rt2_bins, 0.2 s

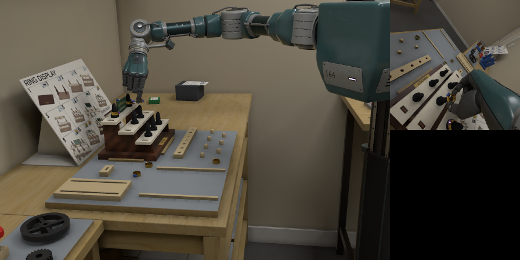R 474 -499 171, 13 -4 -99, 31 95 0, 8, tips 15 30 124, 15 62 126, 7 44 67, -10 41 60, -21 40 54. Base. Camera 782 802 478, -34 -89 -30, -93 37 -4

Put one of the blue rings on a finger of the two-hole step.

0 128 128 123 127 130 130 255 128 128 128 128 128 128 128 128 128 128 128 128 128 128 128 128 128 128
